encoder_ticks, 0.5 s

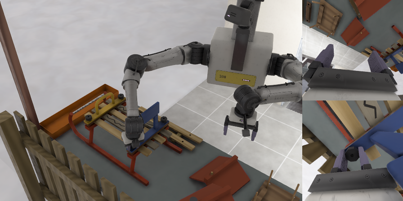R joints 101 44 -121 73 -79 85 -15, 584 -406 206, -21 -18 -96, -64 77 0, 32. L joints 110 16 -95 70 108 -97 55, 599 63 436, 0 0 -100, 0 -100 0, 94. Torso joints 342. Base. Camera 1547 33 1298, -74 -26 -62, -32 95 -2
3192,2546,668,2876,1147,3018,1878,32,3298,2231,963,2849,3276,950,2668,94,342,0,0,2048

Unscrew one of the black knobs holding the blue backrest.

3195,2548,668,2892,1127,3012,1825,44,3298,2231,963,2850,3276,950,2669,94,342,0,0,2048
